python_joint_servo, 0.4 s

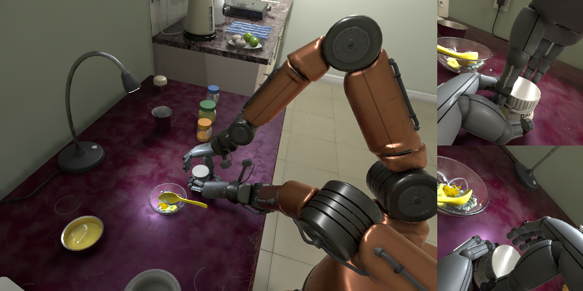R joints 13 24 -20 120 -8 -10 0, 457 -386 52, 5 9 -99, 91 -42 1, 66, tips 12 0 104, 18 78 105, 4 79 105, -11 79 102. L joints -46 88 13 76 33 -55 35, 442 -399 18, 32 -86 -39, -94 -35 1, 47, tips 16 -18 104, 20 -77 107, 5 -79 105, -9 -36 47. Torso joints 8. Camera 480 164 634, -10 -76 -65, -99 7 8
right.servo_j([0.232, 0.415, -0.347, 2.097, -0.138, -0.172, 0.006])
right.gripper.move(0.066)
right.move_thumb(0.012, 0.000, 0.104)
right.move_index(0.018, 0.078, 0.105)
right.move_middle(0.004, 0.079, 0.105)
right.move_ring(-0.011, 0.079, 0.102)
left.servo_j([-0.808, 1.543, 0.221, 1.334, 0.584, -0.965, 0.617])
left.gripper.move(0.047)
left.move_thumb(0.016, -0.018, 0.104)
left.move_index(0.020, -0.077, 0.107)
left.move_middle(0.005, -0.079, 0.105)
left.move_ring(-0.009, -0.036, 0.047)
torso.move(0.008)

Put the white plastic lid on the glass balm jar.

right.servo_j([0.091, 0.405, -0.481, 2.093, -0.121, -0.132, -0.093])
right.move_thumb(0.013, 0.000, 0.104)
right.move_middle(0.004, 0.078, 0.105)
left.servo_j([-0.808, 1.546, 0.222, 1.330, 0.584, -0.963, 0.618])
left.gripper.move(0.033)
left.move_thumb(0.019, -0.057, 0.085)
left.move_index(0.018, -0.058, 0.107)
left.move_middle(0.005, -0.049, 0.098)
